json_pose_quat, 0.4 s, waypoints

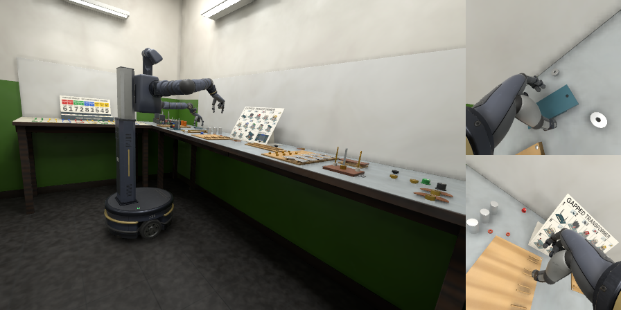R 454 -394 1028, 0 0 -100, 99 -13 0, 38, tips 15 11 124, 15 83 125, 6 44 74, -10 40 66, -21 39 60. L 719 300 864, 1 -1 -100, -100 8 -1, 77, tips 15 -1 125, 24 -93 126, 6 -93 125, -10 -40 66, -21 -39 60. Base. Camera -576 -1758 1025, 65 73 -19, 75 -65 8
{"right": {"position": [0.454, -0.394, 1.028], "rotation": [0.001, 0.753, 0.658, 0.002], "gripper": 0.038, "thumb": [0.015, 0.011, 0.124], "index": [0.015, 0.083, 0.125], "middle": [0.006, 0.044, 0.074], "ring": [-0.010, 0.040, 0.066], "little": [-0.021, 0.039, 0.060]}, "left": {"position": [0.719, 0.300, 0.864], "rotation": [0.003, -0.677, 0.736, -0.007], "gripper": 0.077, "thumb": [0.015, -0.001, 0.125], "index": [0.024, -0.093, 0.126], "middle": [0.006, -0.093, 0.125], "ring": [-0.010, -0.040, 0.066], "little": [-0.021, -0.039, 0.060]}, "base": [0.000, 0.000, 0.000]}

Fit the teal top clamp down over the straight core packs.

{"right": {"index": [0.015, 0.082, 0.125], "middle": [0.006, 0.044, 0.075], "little": [-0.021, 0.039, 0.059]}, "left": {"position": [0.720, 0.314, 0.839], "rotation": [0.003, -0.667, 0.745, -0.004], "thumb": [0.015, 0.000, 0.125], "middle": [0.007, -0.093, 0.125], "little": [-0.021, -0.039, 0.059]}}
